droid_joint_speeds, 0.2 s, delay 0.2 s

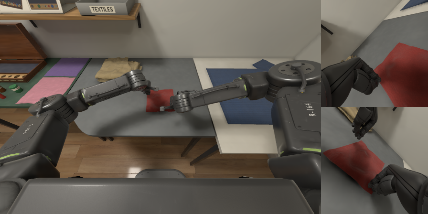R joints 93 32 -118 120 39 -70 103, 472 -67 30, 0 0 -100, 100 5 0, 0, tips 12 45 102, 20 41 105, 3 41 106, -11 42 102, -23 44 92. L joints 66 33 -76 104 38 -77 63, 556 73 62, 0 0 -100, -99 11 0, 0, tips 10 -36 101, 19 -38 104, 3 -42 105, -11 -42 102, -23 -44 92. Torso joints 608. Base. Head 0 54. Camera 127 0 528, 58 0 -82, 0 -100 0

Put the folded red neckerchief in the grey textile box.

[0.09, 0.12, -0.03, -0.04, 0.05, 0.36, -0.43, 1.00, 0.001, 0.017, -0.008, 0.004, -0.007, -0.002, 0.000, 0.000, 0.000, 0.000, 0.000, 0.000, 0.000, 0.000, 0.000, 0.01, 0.00, -0.01, 0.00, 0.00, 0.00, 0.00, 1.00, 0.009, -0.046, -0.020, -0.003, 0.024, -0.012, 0.001, 0.006, -0.004, 0.000, 0.000, 0.000, 0.000, 0.000, 0.000, 0.000, 0.000, 0.000, 0.00, 0.00, 0.00]
